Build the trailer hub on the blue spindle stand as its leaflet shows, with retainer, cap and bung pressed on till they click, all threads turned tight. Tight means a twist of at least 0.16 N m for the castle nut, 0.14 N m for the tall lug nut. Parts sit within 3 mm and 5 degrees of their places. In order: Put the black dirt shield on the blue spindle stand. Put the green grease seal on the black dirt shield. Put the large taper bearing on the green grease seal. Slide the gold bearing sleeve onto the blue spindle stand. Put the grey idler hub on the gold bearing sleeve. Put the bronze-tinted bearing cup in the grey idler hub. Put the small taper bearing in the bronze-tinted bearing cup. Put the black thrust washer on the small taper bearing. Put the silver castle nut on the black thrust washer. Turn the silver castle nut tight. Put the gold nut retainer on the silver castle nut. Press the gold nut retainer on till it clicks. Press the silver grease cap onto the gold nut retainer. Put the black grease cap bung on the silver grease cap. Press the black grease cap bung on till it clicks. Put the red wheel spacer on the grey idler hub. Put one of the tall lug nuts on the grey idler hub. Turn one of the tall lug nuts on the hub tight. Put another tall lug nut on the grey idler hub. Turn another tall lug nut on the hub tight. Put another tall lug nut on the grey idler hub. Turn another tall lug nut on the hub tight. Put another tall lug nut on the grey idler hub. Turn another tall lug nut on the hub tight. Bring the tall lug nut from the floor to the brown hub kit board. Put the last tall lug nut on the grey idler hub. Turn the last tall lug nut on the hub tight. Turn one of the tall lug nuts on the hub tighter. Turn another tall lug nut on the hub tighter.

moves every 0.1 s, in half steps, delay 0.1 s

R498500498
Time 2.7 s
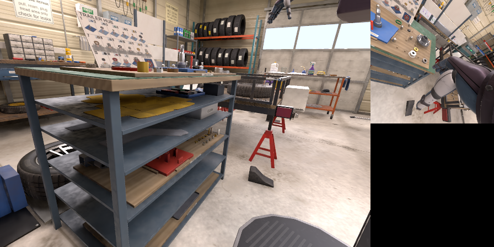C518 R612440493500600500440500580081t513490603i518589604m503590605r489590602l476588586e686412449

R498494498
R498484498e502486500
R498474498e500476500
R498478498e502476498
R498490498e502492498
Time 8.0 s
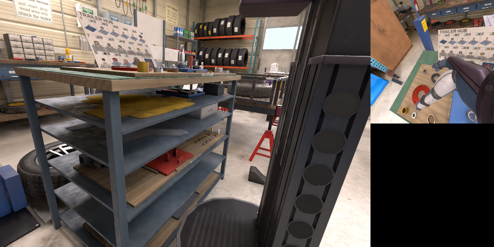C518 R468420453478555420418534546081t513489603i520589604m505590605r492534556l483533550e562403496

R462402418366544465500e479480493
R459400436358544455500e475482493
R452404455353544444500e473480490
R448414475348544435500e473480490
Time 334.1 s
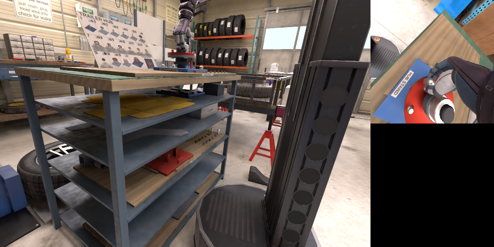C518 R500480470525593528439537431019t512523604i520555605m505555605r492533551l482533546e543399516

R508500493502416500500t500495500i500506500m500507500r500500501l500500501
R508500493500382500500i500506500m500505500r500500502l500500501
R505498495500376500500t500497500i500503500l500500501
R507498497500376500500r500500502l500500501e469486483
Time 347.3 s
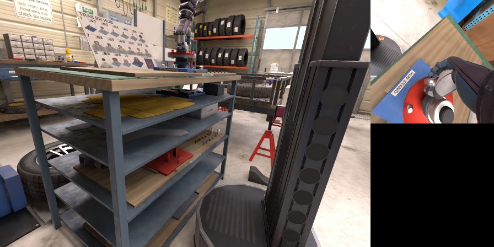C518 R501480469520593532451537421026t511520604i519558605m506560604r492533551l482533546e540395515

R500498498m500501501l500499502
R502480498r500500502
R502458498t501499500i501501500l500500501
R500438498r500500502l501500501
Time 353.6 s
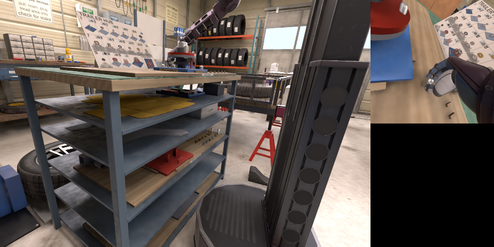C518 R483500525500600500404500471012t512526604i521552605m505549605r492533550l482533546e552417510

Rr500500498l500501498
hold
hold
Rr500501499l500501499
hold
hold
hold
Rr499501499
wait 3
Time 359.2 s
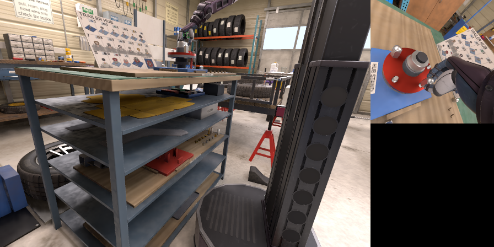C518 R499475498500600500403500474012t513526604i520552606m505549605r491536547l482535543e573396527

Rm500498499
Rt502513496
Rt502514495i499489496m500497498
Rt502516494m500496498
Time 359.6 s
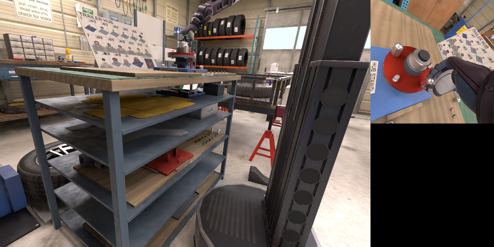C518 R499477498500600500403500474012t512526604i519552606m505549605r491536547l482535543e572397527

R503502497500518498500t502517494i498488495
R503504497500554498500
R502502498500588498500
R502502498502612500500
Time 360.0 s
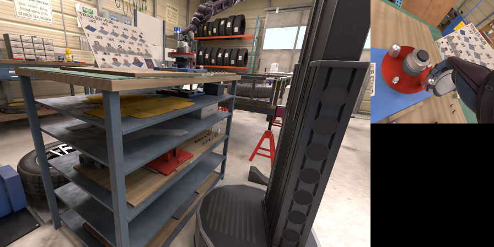C518 R499477497501600500401501486011t511526604i520551605m505549605r491536547l482535543e574399526

R502502500502618502500t504512496i499491497m500496499e484562472
R502500500502594502500t501504499i500497499m500499499
R502500500502564502500t500499500i500501500m500501500
R500500498500542500500t500497500i499503500m500503500
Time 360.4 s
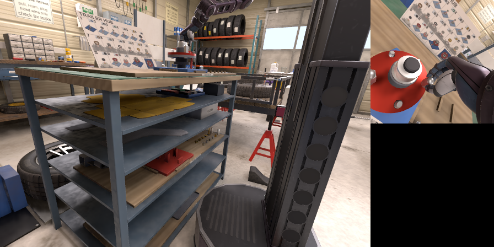C518 R499477498500600500415500552012t510526604i521551605m505550605r491536547l482535543e572410522

R500500498500534500500t500495500i500505500m500505500
R501500496500532500500t502491500i500510500m500510500r500500501l500500501
R500500492500532500500t502493500i500508500m500509500r500498505l500498505e457484499
R498502489500530500500t502497500i500504500r500499504l500499503e420440509
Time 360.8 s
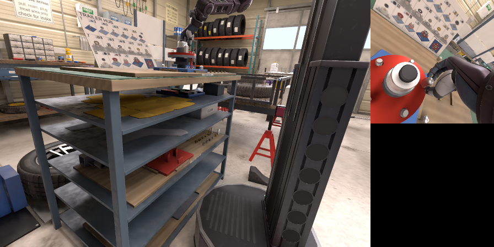C518 R500478498500600500430500572024t511520604i520557605m505555605r491536547l482535543e570414519

R498498500502528498500e403410514
R501498506502520498500r500499503l501499502e433434506
hold
R504498501r500499503l501499502
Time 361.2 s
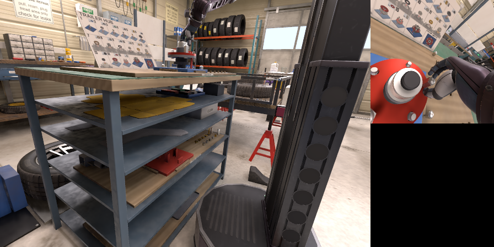C518 R499478497499600500444499583032t512517604i520561605m505561605r491534552l482533547e555402520

Rl500500501
Rl500500501
R498500498493478492500
R495500497483444482500l500500501
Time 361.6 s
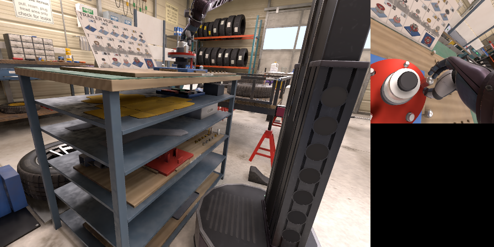C518 R500477498500600500445500584032t512517604i520561605m505561605r491533555l482532549e555402521

R494500499477418475500e523450525
R496502499476408468500i500499500m500499500
R495504497481404465500t500504500i500495500m500496500
R493504496486402462500m500496500
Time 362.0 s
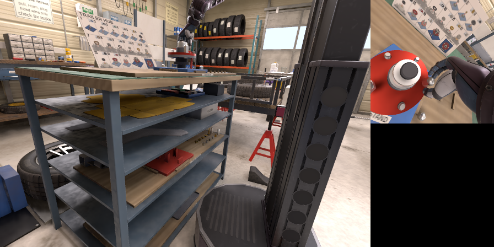C518 R499478498517598492416518552031t512517604i520561605m505561605r491533555l482532550e558394524

R491502494492402472500i500495500m500496500
R493498492497404485500t500503500i500496500m500496500e463472490
R499498496499454496500i500501500
R502498500500530498500t500499500i499500500m500500501
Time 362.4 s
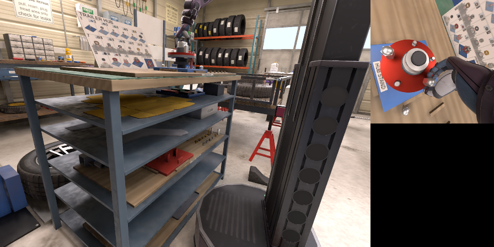C518 R499479497537593503408537492022t513521604i520555605m505556605r491533555l482532550e551388523

R503500505500594498500t500506499i499497499m500498499
R503500505500618500500t501513497i499492498m500495498r500500498l501501498
R503500505502622500500t501517495i499490497m500492496e508518500
R503498503502622500500m500494498r500500497
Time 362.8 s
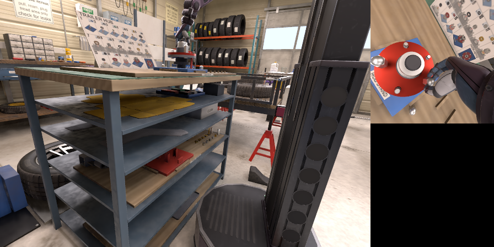C518 R499479498537592488412539528017t512524604i520554605m505553604r491533555l482533549e552390523

R504498501502624500500t504515496i499491498l501500498
R504500501502624500500r500500498e493518492
R504500499502624500500r500500498l500500498
R504500499500622500500t505512496i498493498e480510488
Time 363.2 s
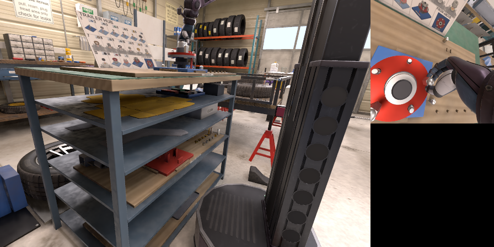C518 R499479498517593466459538583014t510525604i521552605m505551604r492533552l483533547e552394522

R505500497500622500500t503506498i499497499m500498499e474494488
R505500497500622500500t500500499i500501500m500501500r500500501l500500501e470492487
R500498498500568498500t500498500i500503500m500503500
R496498499500482498500t501497500i500505500m500505500
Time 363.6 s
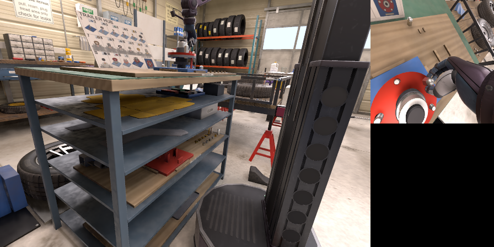C518 R500479498487593465531538587016t509523603i520552605m505551604r492533551l482533546e548394520

R494500501500410500500t502494501i500508500m500508501r500500501l501500501
R496500499500382500500t503494501r500500502l500500501
R497498497500376500500t502496501m500505501r500501503l500499502
R495498495500376500500t502499500l500500501e510478510
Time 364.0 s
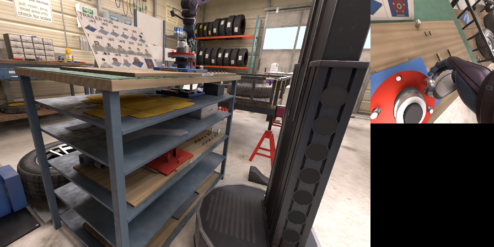C518 R499479498500593463500537593029t511518604i520560605m505559604r492533552l482533547e548393521

R493498492500378500500t501501500r500500502l500500501
R493498492500376500500t501503500i499499500m500500501l500500502
R498498491500376500500t500505500i499496500m500496500r500500501e501480504
R500498492498376500500t500505500i500496500m500495500
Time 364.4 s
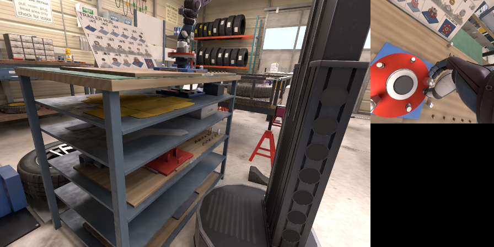C518 R499479498527593474433538564031t513518604i520561605m505561605r492534555l482533549e550389522

R500498492498378500500t500505500i500496500m500495500e500488502
R500500492500378500500t500504500i500496500m500496500e496496499
R499500494500434500500t500504499i500498500m500498499l501500499e508512502
R500498500500518500500t501510497i499495499m500496498r500500498l501500498
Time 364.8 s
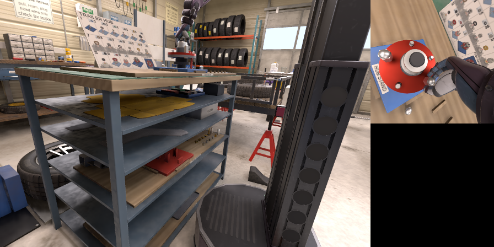C518 R499479497538592501408538497020t513523605i520556605m505555605r492534556l482533550e549387523

R502500502500590500500t501516495i499493498m499493497
R503498505502618500500t502516495i499493498r500500497l501500498
R503498505502624500500t502516495i499492498m500492497l501500498
R503498503502622500500r500500498e501518496
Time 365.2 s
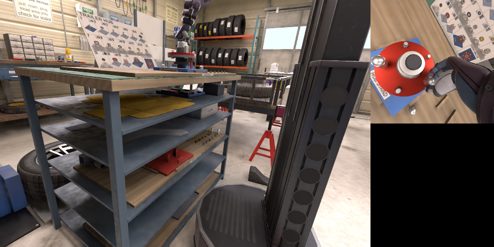C518 R499479498536592488412538528016t512526604i520555605m505554604r492534554l483533548e552390523

R503498503502622500500r500500498l500500498
R504498501500624500500r500500498l500500498e484508490
R506498501500624500500
R506498499500624500500t503513496i499493498m500495498r500500498l500500499e480510488
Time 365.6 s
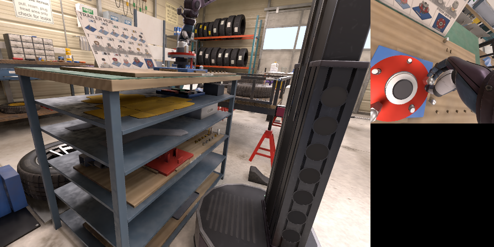C518 R499479498517593466459538583015t512526604i520554605m505553604r492534551l483533546e552394522

R506498499500624500500t501507498i499497499m500498499r500500499e474498488
R506498499500622500500t501500500i500501500m500501500r500500501l500500501e466486487
R504498499500596498500t500498500i500503500m500503500e473484490
R502498498500552498500t501497500i500505500m500505500
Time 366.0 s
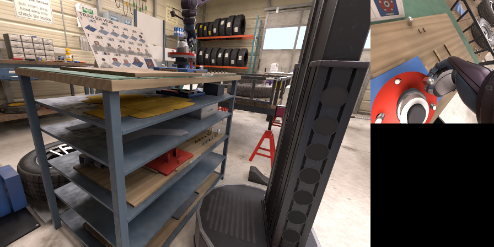C518 R499479497487593464531538587017t511524604i520554605m505553604r492533550l482533545e547394520

Rt501495500i500506500m500506501r500500501l500500501
R502498498500502500500t502495500m500505501r500500503l500500502
R502498498t502496500l500500502
Rt501499500m500502500r500501503l500500502
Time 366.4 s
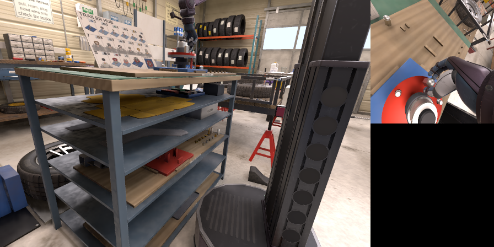C518 R499479498480593468550537578029t512518604i520560605m505559605r492533552l482533547e546393519

R500500498500490500500m500501500r500500501
R497502497500450500500r500500501l500500502
R494502499500410500500e507484508
R494500499500382500500
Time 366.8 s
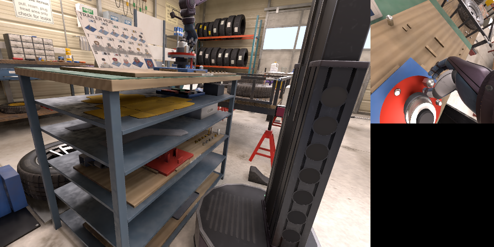C518 R499479498483593467542537582031t513517604i520561605m505561605r492534555l482533549e546393519

R494498499500378500500
R495500497500376500500e512480511
R495500495500378500500
R495498493500378500500
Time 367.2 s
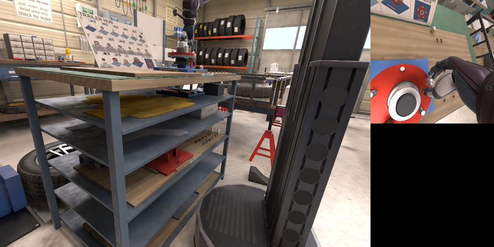C518 R499479498512593464472538588031t513517604i520561605m505561605r492534555l482533550e547389521

R496498491500378500500t500505500i500496500m500496500
R497498493500376500500e511496506
R500498492500378500500i500496500m500496500
R502500492500376500500t500504500i500496500m500496500e511504504
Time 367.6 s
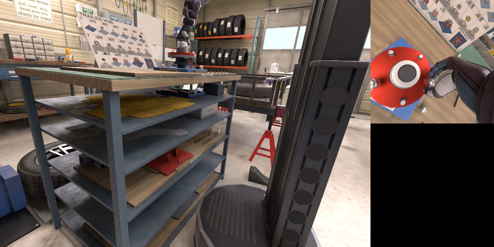C518 R499479497534593483417538542025t513521604i520558605m505558605r492534555l482533550e549387522

R500498492500396502500i500499500m500499500e504506501
R501500496500474500500t500509498i499496499m500496499r499501499l500500498
R502500502500558500500t501515495i499493498m500494497r500500497l501500498
R501500504500610500500t501514496
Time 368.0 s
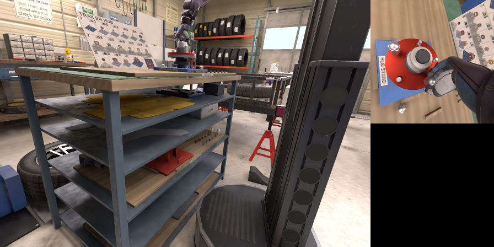C518 R499479497537593505408538488019t513524604i520556605m505555605r492534555l482533550e550387523

R503498505500622500500t502512496i499495499r500500498l501501498e510522500
R503498505502622500500t502514496i499494499m499493498r500500498
R503498505502622500500t502515495i499494498r500500498l500500498
R505498503500624500500t501512496i499495498m500494498r500500498l500500498e491516492
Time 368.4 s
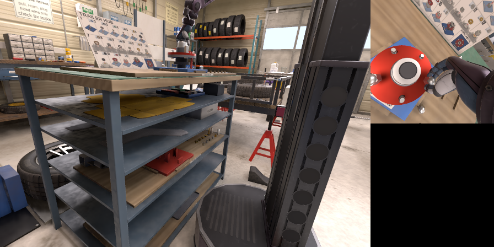C518 R499479498531593478424538553017t513525604i520555605m505555604r492534552l483533547e552391523

R505498503500624500500t502513495i499495498r500500498e486510491
R506498501500624500500t502515495i499494498r500500498l500500498
R506498499500624500500t502510497i499496499m500497499l500500499e480510488
R506498499500624500500t501503499i500499500m500499500r500500501l500500501e478500489
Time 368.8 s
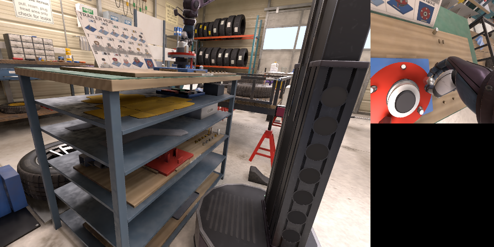C518 R499479498506593463485538591016t512525604i520554604m505553604r492534549l482533545e551394521

R506498499500604500500t500499500i500502500m500502500l500500501
R502498500500526498500t500497500i500504500m500504500
R498498502500442498500t501497500i500506500m500506500
R494498501500390500500i500503500
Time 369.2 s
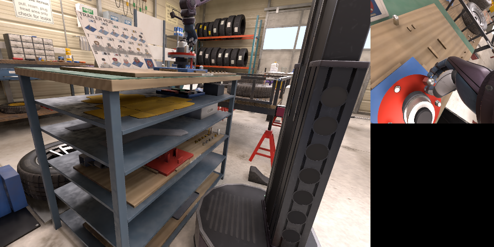C518 R499479498484593466539537584021t511522604i520556604m505555604r492534550l482533545e548395520

R495498497500378500500t501499500
R495500495500378500500t500499500e512480511
R495500493500378500500t500498501i500501501m500501501r500500502l500500501
R495498493500378500500t500498500m500502501
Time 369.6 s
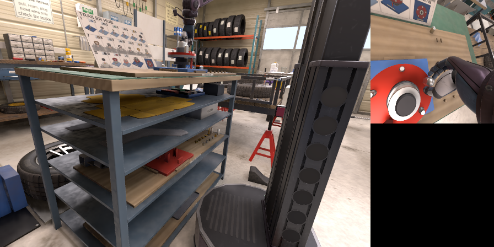C518 R499479498512593464472537589026t512520604i520559604m505559604r492534550l482533545e550393521

R495498493500376500500t500505500i500497500m500497501r499500505l500499505e503478507
R497498493500376500500i500495500
R498498491500376500500i500495500m500495500r500500503
R500498490500378500500t500501500i499500500m500499500
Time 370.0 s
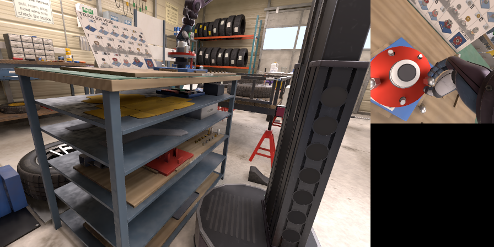C518 R499479498534593484417538541022t512522604i520557605m505557605r491533555l482532549e550389523

R502500492500398500500t501506499i499497499m500497499r500500499l501501499e496494499
R501500496500474500500t501512496i499494498m500495498r500500497l501500498
R502500502500556500500t501516495i499493498m500493497l501500498
R501498504500610500500r500500497l501500498
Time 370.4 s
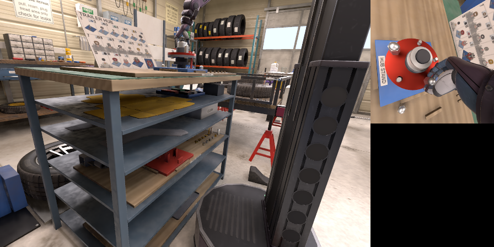C518 R499479497537593505408538488018t513525604i520555605m505556605r492534554l482533549e550387523

R503498507500624500500t501515495i499493498m499491497l501500498
R505498507500624500500r500500498l500500498e506516499
R505500505500624500500t501512496i499495499m500492497r500500498l500500498
R505500503500622500500t500514495i499494498m500492497r500500498l500500498
